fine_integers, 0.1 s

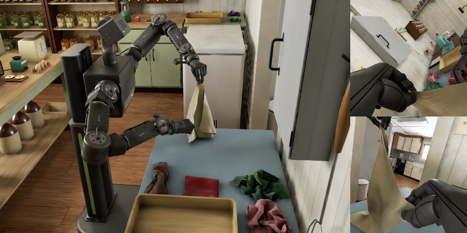R 422 -137 890, 15 61 -78, 88 27 38, 0, tips 13 37 103, 19 46 105, 5 46 104, -8 36 47, -18 35 43. L 468 31 1057, 25 -47 -85, -40 75 -53, 0, tips 13 -36 103, 19 -45 105, 5 -45 104, -9 -36 47, -18 -35 42. Base. Camera 561 -1469 1675, -13 87 -47, 99 13 -3
42233,-13680,88952,-15123,-23233,-9211,0,1307,3670,10274,1930,4573,10452,455,4604,10408,-844,3632,4705,-1824,3514,4284,46754,3088,105724,-7031,28110,-8099,0,1326,-3610,10271,1942,-4502,10459,459,-4519,10444,-875,-3571,4673,-1831,-3530,4243,0,0,0

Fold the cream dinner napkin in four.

42788,-14382,91463,-14671,-24497,-9221,16,1419,4198,10068,1837,4254,10326,449,4292,10254,-853,3654,4696,-1793,3513,4283,46568,4640,105763,-7033,28120,-8075,0,1342,-4196,10057,1856,-4096,10294,455,-4237,10309,-894,-3588,4656,-1770,-3453,4319,9,-1,0
